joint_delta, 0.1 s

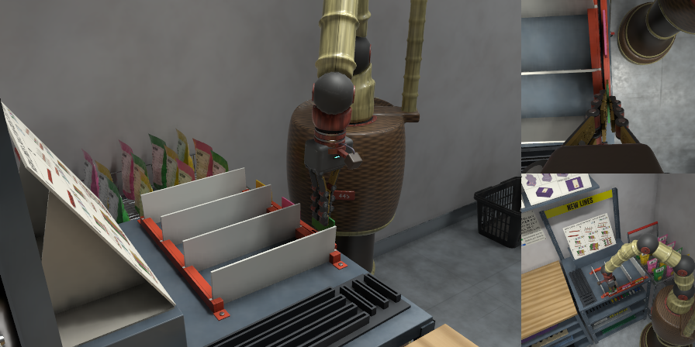R joints 4 12 38 96 -5 38 140, 529 -48 78, -6 -5 -100, -65 76 0, 3. Torso joints 259. Base. Camera 1493 -22 600, -90 -15 -40, -15 99 -3

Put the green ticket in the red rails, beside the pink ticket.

R500503500498502502498497 B500500500
